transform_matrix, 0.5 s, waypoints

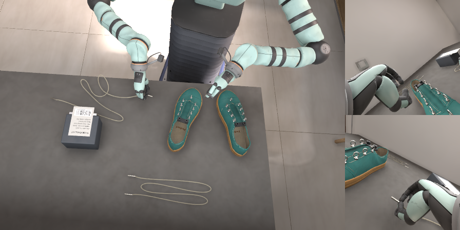R 559 -131 30, 9 31 -95, 100 -5 7, 0, tips 14 31 90, 16 43 92, 6 37 57. L 546 95 148, 47 -41 -78, -82 11 -56, 7, tips 14 -26 91, 15 -53 92, 6 -37 62. Base. Camera 1020 49 1014, -39 -5 -92, -28 96 6
right matrix: 0.022 0.996 0.086 0.559 0.949 -0.047 0.311 -0.131 0.313 0.074 -0.947 0.030; gripper: 0.000; thumb: 0.014 0.031 0.090; index: 0.016 0.043 0.092; middle: 0.006 0.037 0.057
left matrix: -0.317 -0.821 0.474 0.546 -0.906 0.115 -0.407 0.095 0.280 -0.559 -0.781 0.148; gripper: 0.007; thumb: 0.014 -0.026 0.091; index: 0.015 -0.053 0.092; middle: 0.006 -0.037 0.062
base: 0.000 0.000 0.000

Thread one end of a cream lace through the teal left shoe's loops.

right matrix: 0.098 0.944 0.316 0.517 0.933 -0.197 0.301 -0.031 0.346 0.265 -0.900 0.067; gripper: 0.001; thumb: 0.015 0.034 0.089; index: 0.016 0.040 0.090
left matrix: -0.467 -0.668 0.580 0.524 -0.858 0.184 -0.479 0.073 0.214 -0.721 -0.659 0.097
